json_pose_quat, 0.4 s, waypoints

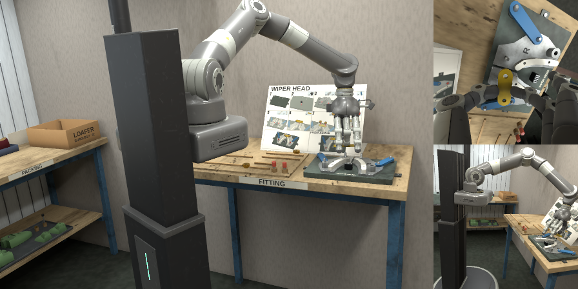R 657 -52 84, -14 -11 -98, -76 -62 18, 20, tips 0 -24 158, 30 94 176, 0 19 161, -30 95 176. Base. Camera -561 -864 523, 59 76 -27, 77 -63 -9
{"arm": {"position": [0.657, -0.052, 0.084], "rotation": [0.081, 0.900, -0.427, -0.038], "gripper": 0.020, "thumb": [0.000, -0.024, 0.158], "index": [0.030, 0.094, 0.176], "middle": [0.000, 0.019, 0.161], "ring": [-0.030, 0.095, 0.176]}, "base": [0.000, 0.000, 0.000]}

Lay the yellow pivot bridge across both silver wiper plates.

{"arm": {"position": [0.674, -0.074, 0.071], "rotation": [0.076, 0.835, -0.543, -0.049], "gripper": 0.005, "thumb": [0.000, -0.012, 0.153], "middle": [0.000, 0.000, 0.151]}}
